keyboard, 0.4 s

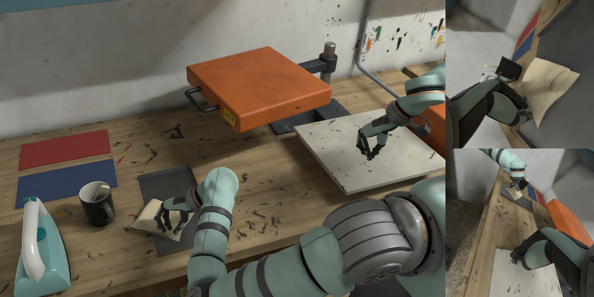R 362 655 813, 10 99 -3, -95 11 28, 0, tips 9 36 104, 18 40 105, 3 43 105. L -139 799 706, -25 95 -20, 93 18 -33, 10, tips 14 -25 105, 17 -42 103, 4 -52 105. Camera 832, -1 61 79, 100 1 0

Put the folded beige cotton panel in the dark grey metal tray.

L> a3 r3 k3 q1 l3
